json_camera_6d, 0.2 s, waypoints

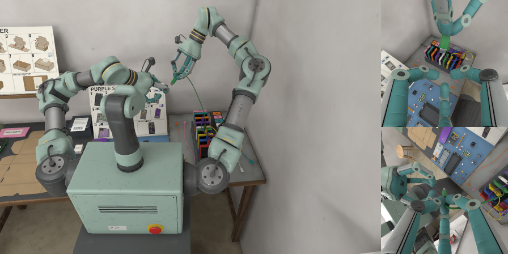R -51 -205 986, -47 81 36, 85 32 41, 0, tips 0 -6 145, 10 5 146, -6 4 146. L -111 -140 995, 64 20 74, 75 2 -66, 22, tips 0 20 133, 17 -10 133, -16 -9 132. Base. Camera 1002, 2 -75 -66
{"right": {"position": [-0.051, -0.205, 0.986], "rotation": [-0.222, -0.499, 0.838, 0.853, 0.317, 0.415], "gripper": 0.000, "thumb": [0.000, -0.006, 0.145], "index": [0.010, 0.005, 0.146], "middle": [-0.006, 0.004, 0.146]}, "left": {"position": [-0.111, -0.140, 0.995], "rotation": [0.148, -0.979, 0.138, 0.754, 0.021, -0.657], "gripper": 0.022, "thumb": [0.000, 0.020, 0.133], "index": [0.017, -0.010, 0.133], "middle": [-0.016, -0.009, 0.132]}, "base": [0.000, 0.000, 0.000]}

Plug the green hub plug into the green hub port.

{"right": {"position": [-0.008, -0.189, 1.027], "rotation": [0.165, -0.446, 0.880, 0.878, 0.472, 0.074], "gripper": 0.000, "thumb": [0.000, -0.004, 0.144], "index": [0.006, 0.003, 0.144], "middle": [-0.003, 0.002, 0.144]}, "left": {"position": [-0.132, -0.103, 1.009], "rotation": [-0.009, -0.944, 0.329, 0.879, -0.164, -0.448], "gripper": 0.022, "thumb": [0.000, 0.019, 0.133], "index": [0.016, -0.009, 0.133], "middle": [-0.016, -0.010, 0.132]}, "base": [0.000, 0.000, 0.000]}
